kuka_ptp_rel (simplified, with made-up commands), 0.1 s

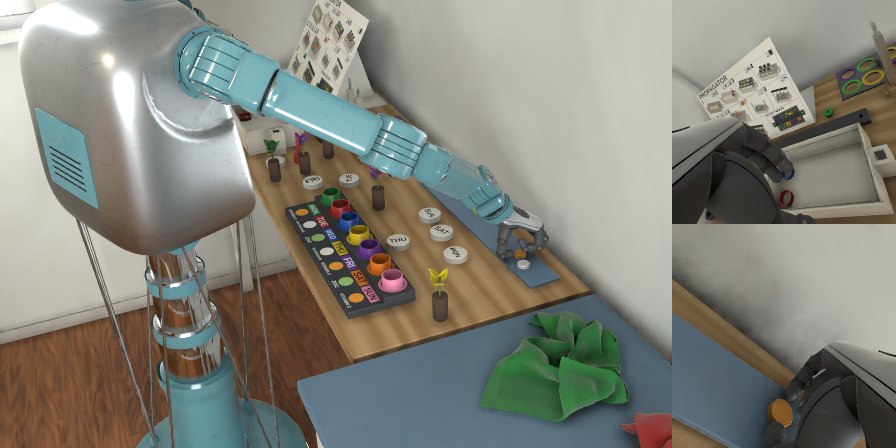R joints 52 50 -85 54 37 -30 75, 522 -500 6, 0 1 -100, 85 -53 0, 16, tips 17 25 107, 17 69 108, 7 43 74. L joints 19 57 -8 112 45 -77 28, 472 400 243, 0 0 -100, -100 -8 0, 47, tips 15 -16 125, 21 -78 126, 4 -78 126. Torso joints 414. Base. Camera -688 -1311 983, 56 64 -52, 72 -69 -8

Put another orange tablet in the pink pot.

R: PTP_REL {A1 -0.05, A2 -0.03, A3 0.02, A4 -0.10, A5 0.01, A6 0.09, A7 -0.03}
R: GRIP(11.9)
R: SET_index({index_x 0.6, index_y -1.9, index_z 0.0})
L: GRIP(47.0)
